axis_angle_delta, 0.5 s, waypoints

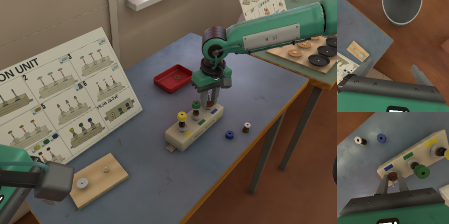R 372 -612 68, 1 -1 -100, 78 63 0, 27. L 537 -40 306, 0 0 -100, 0 100 0, 110. Base. Camera 326 34 636, 20 -70 -69, -97 -24 -3

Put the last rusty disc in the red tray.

right position: 0.0 0.0 3.8; rotation: -0.54 -0.52 -0.66 0.1; gripper: 1.7
left position: 0.0 0.0 0.0; rotation: 0.74 -0.62 -0.26 0.1
base: 0.0 0.0 0.0
